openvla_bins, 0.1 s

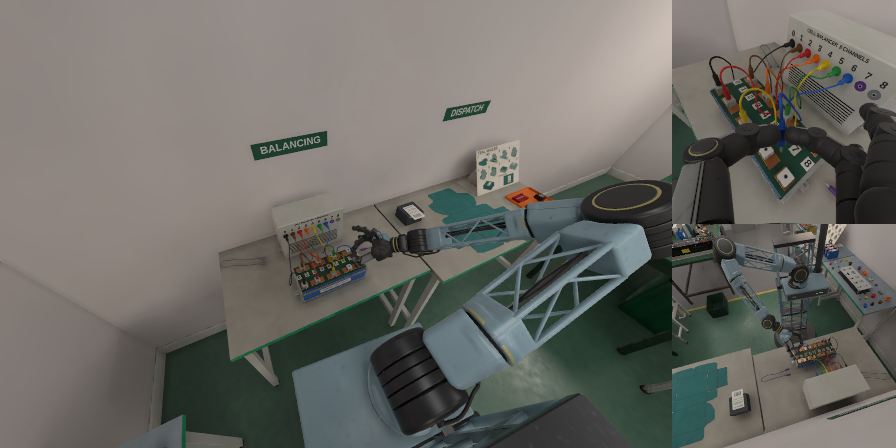R 72 110 951, -82 17 55, 28 -71 65, 4, tips 0 -16 159, 30 100 173, 0 11 161, -30 100 173. Camera 955, 0 -71 -71

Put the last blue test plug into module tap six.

126 134 129 125 125 132 0 128 128 128 128 127 129 128 128 128 128 127 129
